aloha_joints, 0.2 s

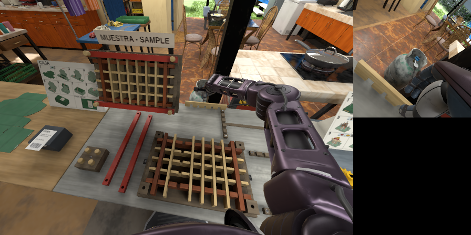R joints 86 34 -110 59 68 -43 56, 674 -246 103, -1 1 -100, 97 -23 -1, 19, tips 13 24 105, 20 55 106, 5 55 105, -8 34 55, -18 32 50. Torso joints 706. Base. Camera 128 -12 603, 64 -8 -76, -12 -99 0
[1.504, 0.592, -1.914, 1.033, 1.179, -0.757, 0.969, 0.23, 0.013, 0.024, 0.105, 0.020, 0.055, 0.106, 0.005, 0.055, 0.105, -0.008, 0.034, 0.055, -0.018, 0.032, 0.050, 0.706, 0.000, 0.000, 0.000]

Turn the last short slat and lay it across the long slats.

[1.433, 0.493, -1.885, 0.802, 1.237, -0.716, 0.879, 0.23, 0.013, 0.023, 0.105, 0.020, 0.055, 0.106, 0.005, 0.055, 0.105, -0.008, 0.034, 0.055, -0.018, 0.033, 0.050, 0.706, 0.000, 0.000, 0.000]
